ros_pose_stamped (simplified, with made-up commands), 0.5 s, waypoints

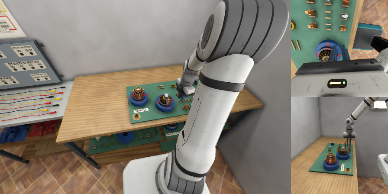R 447 -164 123, 0 1 -100, -98 -19 0, 14. Base. Camera 1 136 680, 66 -11 -74, -17 -99 0
pose: {position: {x: 0.4468, y: -0.1638, z: 0.1234}, orientation: {x: -0.772, y: 0.636, z: 0.002, w: 0.004}}
gripper: {position: 0.0145}
base: {forward: 0.0000, left: 0.0000, turn_left: 0.000}

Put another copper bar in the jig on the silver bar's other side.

pose: {position: {x: 0.4329, y: -0.2074, z: 0.0836}, orientation: {x: -0.714, y: 0.700, z: 0.000, w: -0.001}}
base: {forward: 0.0001, left: 0.0000, turn_left: 0.000}
